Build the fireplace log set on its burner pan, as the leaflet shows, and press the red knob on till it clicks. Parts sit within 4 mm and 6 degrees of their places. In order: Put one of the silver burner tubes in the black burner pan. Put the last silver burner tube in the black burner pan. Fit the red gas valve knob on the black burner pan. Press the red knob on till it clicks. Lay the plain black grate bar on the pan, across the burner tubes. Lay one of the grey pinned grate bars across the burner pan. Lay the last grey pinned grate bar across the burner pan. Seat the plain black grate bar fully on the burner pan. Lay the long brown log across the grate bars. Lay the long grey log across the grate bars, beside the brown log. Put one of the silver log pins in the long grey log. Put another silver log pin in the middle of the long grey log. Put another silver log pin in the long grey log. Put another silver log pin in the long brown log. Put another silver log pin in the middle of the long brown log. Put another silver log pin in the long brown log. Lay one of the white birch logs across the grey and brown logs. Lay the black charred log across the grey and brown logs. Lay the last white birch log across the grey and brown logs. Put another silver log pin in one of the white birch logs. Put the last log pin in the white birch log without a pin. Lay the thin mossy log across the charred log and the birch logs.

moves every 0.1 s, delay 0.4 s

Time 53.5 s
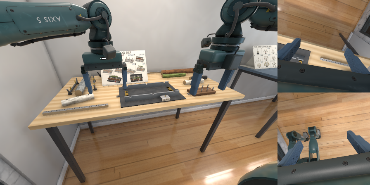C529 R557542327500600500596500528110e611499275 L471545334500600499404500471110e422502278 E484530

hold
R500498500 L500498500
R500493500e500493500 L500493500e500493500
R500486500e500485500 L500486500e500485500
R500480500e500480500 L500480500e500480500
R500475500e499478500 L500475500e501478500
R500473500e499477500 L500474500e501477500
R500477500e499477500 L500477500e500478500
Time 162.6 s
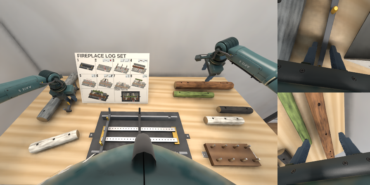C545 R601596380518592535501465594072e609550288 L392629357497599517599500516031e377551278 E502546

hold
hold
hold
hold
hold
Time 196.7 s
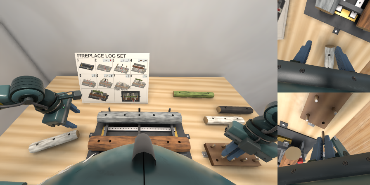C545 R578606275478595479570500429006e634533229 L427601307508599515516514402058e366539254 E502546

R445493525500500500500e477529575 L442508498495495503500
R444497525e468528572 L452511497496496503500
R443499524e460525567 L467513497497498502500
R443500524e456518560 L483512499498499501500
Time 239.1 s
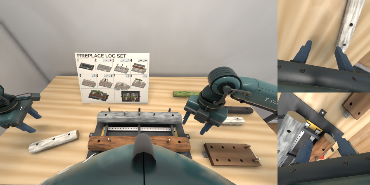C545 R555599298495599489574496433058e622552272 L383608305501600500527500404058e364536234 E502546

R557510526503527497500
R556510525503527497500
R549509522503524498500
R537507517503519499500
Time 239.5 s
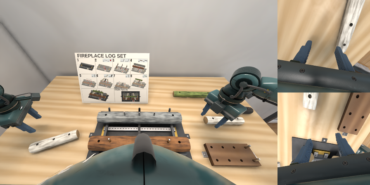C545 R580603309498600494540495408058e630548257 L383608305501600500527500404058e364536234 E502546

R522505510502511499500
R509502504
hold
R499500500501500500500
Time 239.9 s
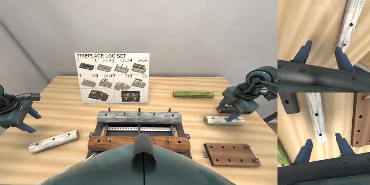C545 R602607319499600498503498400058e631546251 L383608305500600500527500404058e364536234 E502546

hold
hold
R503509501
R506519501500499500500e499501503
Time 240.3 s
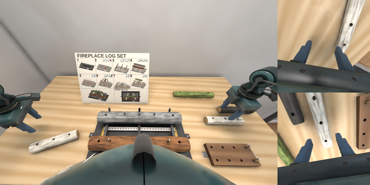C545 R606608320500600500497500400058e632546250 L383608305500600500527500404058e364536234 E502546

R507527501e499502503
R507528501500499499500
R505527500
R503524500
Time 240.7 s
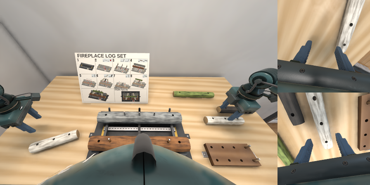C545 R607611321500600500497500400058e632546250 L383608305500600500527500404058e364536234 E502546

R501521500
R500517500
R500510500
hold
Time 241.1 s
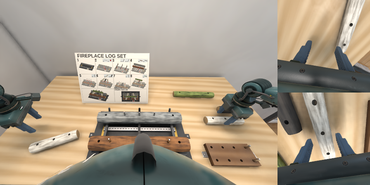C545 R609623321501600500498500400058e631548252 L383608305500600500527500404058e364536234 E502546

hold
R500500500500500500460
R500500500500500500460
R500500500500500500460
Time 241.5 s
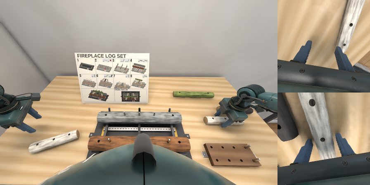C545 R610629321501600500498500400058e630550253 L383608305500600500527500404058e364536234 E502546

R500500500500500500460
R500500500500500500490
R500500500500500500490
R500500500500500500490
hold
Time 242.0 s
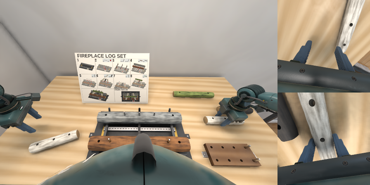C545 R610629321501600500498500400042e630550253 L383608305500600500527500404058e364536234 E502546

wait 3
R499485499
R496469499500501500500
R485458498500506500500
R472456495500511500500
R461460493500515500500
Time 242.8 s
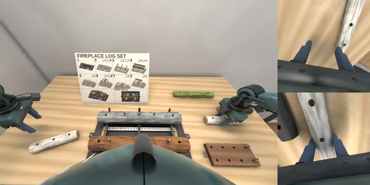C545 R610628321501600500498500400041e630550253 L383608305500600500527500404058e364536234 E502546

R452468491500518500500
R445475490499521500500
R443479490500523501500
R441483489500523501500e488507530
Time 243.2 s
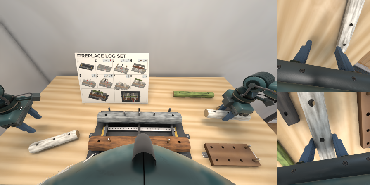C545 R601611319501600501487501401041e631546251 L383608305500600500527500404058e364536234 E502546

R439485489500524500500e484507537
R439486489499524500500
R439486489499524500500
R439486488500525500500
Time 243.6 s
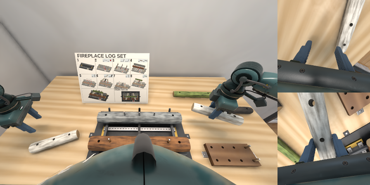C545 R578600315500600500457500410041e629548258 L383608305500600500527500404058e364536234 E502546

R438486489500525500500e463495548
R439489489500524501500e457488546
R442493490500523500500e457486541
R455501492500519500500e464493529 Le500503500
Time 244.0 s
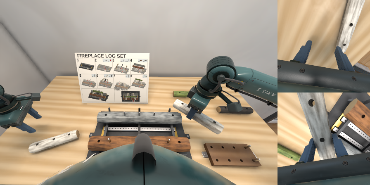C545 R551594310500600500428500431041e620551275 L383608305500600500527500404058e364536234 E502546

R470506495500513501500e474499517
R486506497500506501500
hold
hold
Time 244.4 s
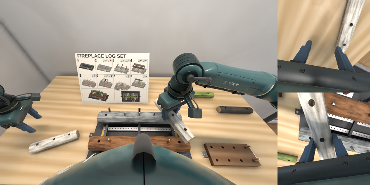C545 R526591305500600500409500459041e602549295 L383609305500600500527500404058e364536234 E502546

hold
R500509501
R500517502500500501500
R501518502
R500513501
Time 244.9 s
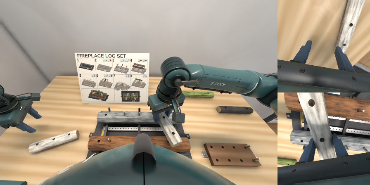C545 R521592304499600500406499466041e595548300 L383608305500600500527500404058e364537234 E502546

hold
hold
R500499500
hold
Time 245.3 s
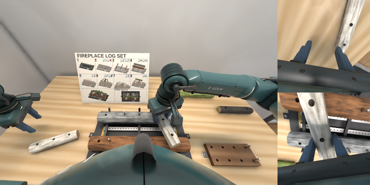C545 R521598305498600500406498466041e596551298 L383608305500600500527500404058e364537234 E502546

R500501500
R500505500
R500509500500500499500
R500510500
R500509500
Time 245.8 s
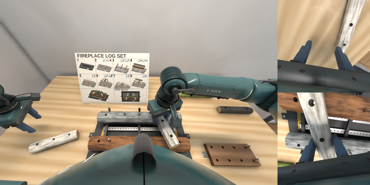C545 R521600305498600500406498466041e596552298 L383608305500600500527500404058e364537234 E502546

R500505500
hold
hold
hold
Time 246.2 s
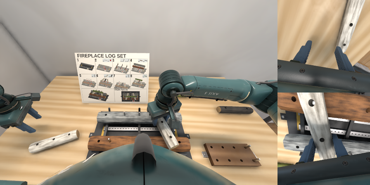C545 R521603305499600500406499466041e596554298 L383608305500600500527500404058e364537234 E502546

R500501500500500500512
hold
hold
hold
R500492500
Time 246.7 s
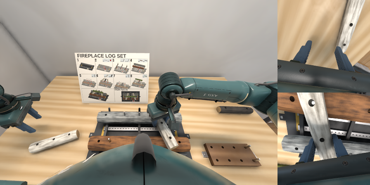C545 R521604305499600500406499466041e596554298 L383608305500600500527500404058e364537234 E502546

R500479500
R506469502501499500500
R516465504500496500500
R530471507500492500503
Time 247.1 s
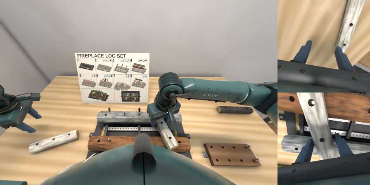C545 R521604305499600500406499466053e596554298 L383608305500600500527500404058e364537234 E502546

R543486511500487499500
R551499514499485500500
R554506515499484500500
R555511515500484500500
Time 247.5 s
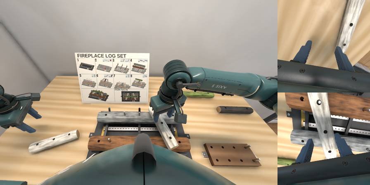C545 R524593306499600500407499464053e598549298 L383608305501600500527500404058e364537234 E502546

R555513515500484500500
R555514516500484500500
R555514516500484499500
R555514516500484499500
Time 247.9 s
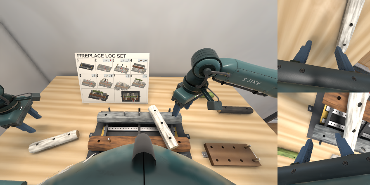C545 R544590312499600500416499445056e614546285 L383608305501600500527500404058e364537234 E502546

R555514515500484500500
R555514515500484500500
R556514516501484500500
R555514516501483500500e505494488
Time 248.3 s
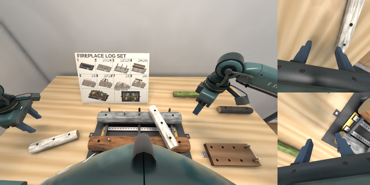C545 R568596318499600500431499427056e625546269 L383608305501600500527500404058e364537234 E502546

R555514515500483500500e503497492
R555513516500484500500e501500497
R555514515501484499500
R555513516501484499500
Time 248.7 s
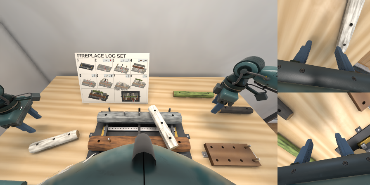C545 R592602325500600500450500413056e629545260 L383608305500600500527500404058e364537234 E502546

R553513515500484500500
R545512514500486500500
R533509511501489499500
R519505507501493499500
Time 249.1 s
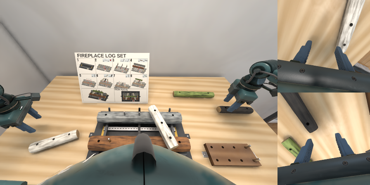C545 R616608331500600500472500404056e629544258 L383608305500600500527500404058e364537234 E502546

R508502503
hold
hold
hold
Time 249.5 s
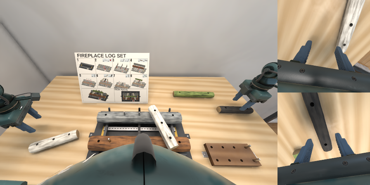C545 R636613337500600500492500400056e627547263 L383608305500600500527500404058e364537234 E502546

hold
R496510500
R494520500500499500500
R494525501
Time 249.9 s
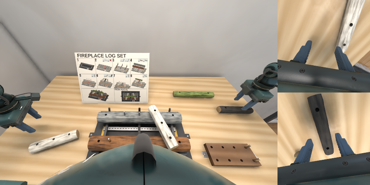C545 R638614337500600500494500400056e627547264 L383608305500600500527500404058e364537234 E502546

R497525501
R498523500
R500519499
R500511500
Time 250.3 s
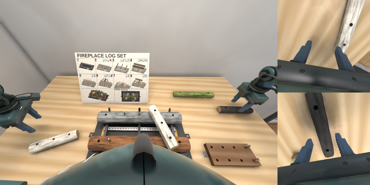C545 R636619337500600500495500400056e626548265 L383608305500600500527500404058e364537234 E502546

hold
hold
R500499500500500500460
R500500500500500500460
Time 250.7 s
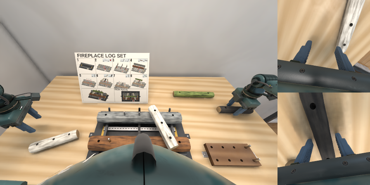C545 R636628337500600500495500400056e625552266 L383608305500600500527500404058e364537234 E502546

R500500500500500500460
R500500500500500500460
R500500500500500500490
R500500500500500500490
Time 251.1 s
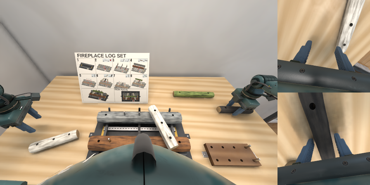C545 R636628337500600500495500400046e625552266 L383608305500600500527500404058e364537234 E502546

R500500500500500500490
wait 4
R495488499500501500500
R488476497500504500500
R473471493500509500500
R459474490500513500500
R450477488500516500500
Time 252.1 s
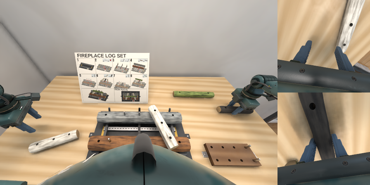C545 R636628337500600500495500400039e625552266 L383608305500600500527500404058e364537234 E502546

R446479487499517501500
R445481487499518501500
R444483487499518500500
R443483486500518500500e498497506
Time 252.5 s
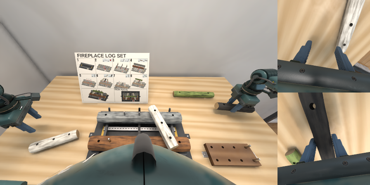C545 R625618335501600501484501401039e628548261 L383608305500600500527500404058e364537234 E502546

R442483486500519501500e496497511
R442483486499519501500e493500517
R442484486499518500500e490503522
R442483487500518500500e487503526
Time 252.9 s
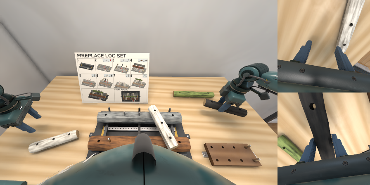C545 R602610329500600500458500409039e629546260 L383608305500600500527500404058e364537234 E502546

R443483487500519500500e484503529
R443483487499519500500e479502534
R443483487500519500500e475501536
R444484487500518500500e471499537
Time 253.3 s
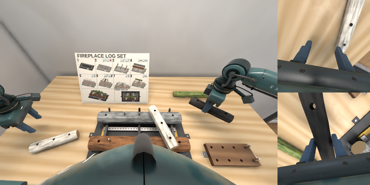C545 R577603323500600500435500424039e626547267 L383608305500600500527500404058e364537234 E502546

R444484486500518501500e466499537
R443483486500519500500
R443483487500519500500
R443486487500519501500e454483533
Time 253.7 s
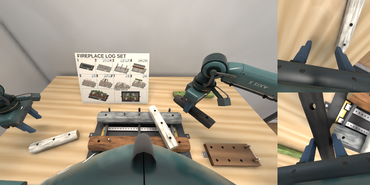C545 R552596318500600500417500444039e617548281 L383609305500600500527500404058e364537234 E502546

R443489487500519501500e452482529
R443497487500519500500e448493525
R447506487500517500500e450503519
R464515491500512500500e466508510
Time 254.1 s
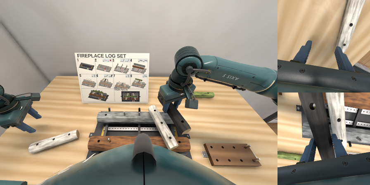C545 R528588312500600500405500469039e600546297 L383608305500600500527500404058e364537234 E502546

R482519496500507501500e484509504 Le499501500
R494514499
hold
hold
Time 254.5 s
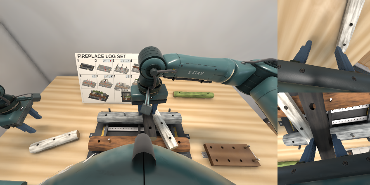C545 R504588306500600500400500495039e578543308 L383609305500600500527500404058e364537234 E502546

hold
R501509501
R501517501499500501500
R500518500
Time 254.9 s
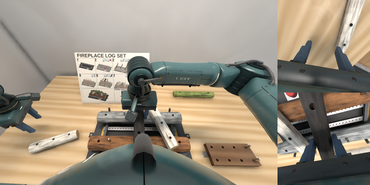C545 R499592305499600500400499502039e574545309 L383608305500600500527500404058e364536234 E502546

R500513500
R500507500
hold
hold
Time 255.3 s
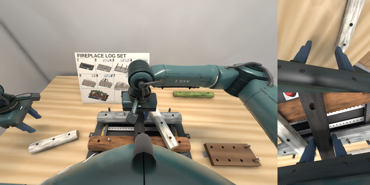C545 R499596305498600500400498501039e574547308 L383608305500600500527500404058e364536234 E502546

hold
R500504500
R500509500
R500511500500500499500
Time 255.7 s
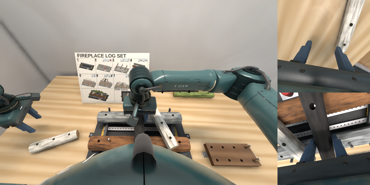C545 R499600305498600499400498502039e575549308 L383608305500600500527500404058e364536234 E502546

R500509501
R500505500
hold
hold
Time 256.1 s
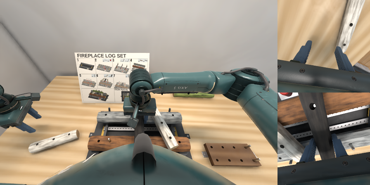C545 R499602305498600499400498502039e575550308 L383608305500600500527500404058e364536234 E502546

R500501500500500500512
hold
hold
hold
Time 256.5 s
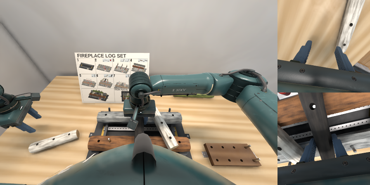C545 R499604305499600500400499501039e574551308 L383608305500600500527500404058e364536234 E502546

R500498500 L502500499
R500486500 L515500495500499500500
R502472499500499500500 L531500490500497501500
R512465496500493500500 L546500486500496501500
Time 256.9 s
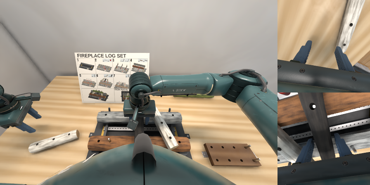C545 R499604305499600500400499501051e575551307 L383608305500600500527500404058e364536234 E502546

R525466493499486501473 L553500483500495500500
R539478490499478501500 L547500485499496500500
R550490487499472501500 L534500489499497500500
R555500485498469502500 L518500495
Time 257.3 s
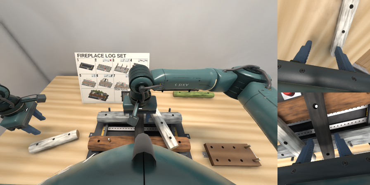C545 R500596305499600500400499500051e575548308 L392608302500600500530501405058e364536234 E502546

R557505484498468502500 L506500498
R557509484499467502500 L501500499500500499500
R557510484499467502500
R557510484499467503500
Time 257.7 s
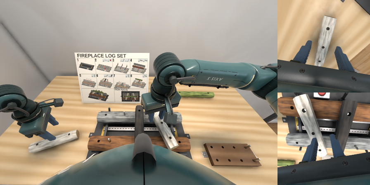C545 R517588300497600499406497466027e590544303 L409608297499600500535500406058e364537239 E502546

R557510484500468503500
R557510484500468503500
R558510484500467503500
R557510484500467504500
